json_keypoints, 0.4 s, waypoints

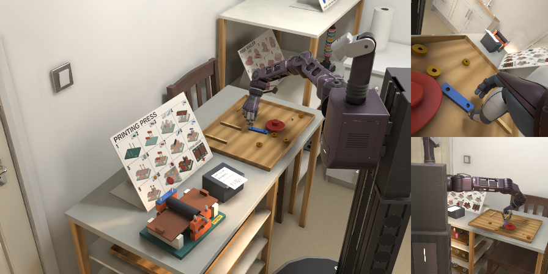R 326 -527 51, 0 0 -100, 41 91 0, 30, tips 13 18 104, 20 61 105, 6 61 105, -8 34 56, -18 33 50. Base. Camera 454 1290 1153, 4 -83 -55, -100 -5 0
{"arm": {"points": [325.2, -526.5, 171.0, 315.6, -549.7, 51.0, 336.0, -503.9, 51.0], "thumb": [12.7, 17.9, 104.1], "index": [19.9, 60.5, 105.4], "middle": [5.7, 60.7, 105.0], "ring": [-8.1, 33.8, 55.5], "little": [-18.0, 33.1, 50.0]}, "base": [0.0, 0.0, 0.000]}

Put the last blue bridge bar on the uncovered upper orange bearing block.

{"arm": {"points": [327.6, -526.3, 143.3, 316.8, -549.7, 23.5, 336.8, -503.8, 23.1], "thumb": [12.8, 17.9, 104.2], "index": [19.9, 60.6, 105.4], "middle": [5.7, 60.6, 105.0], "ring": [-8.1, 33.8, 55.1], "little": [-17.8, 33.1, 49.5]}, "base": [-0.1, 0.0, 0.000]}
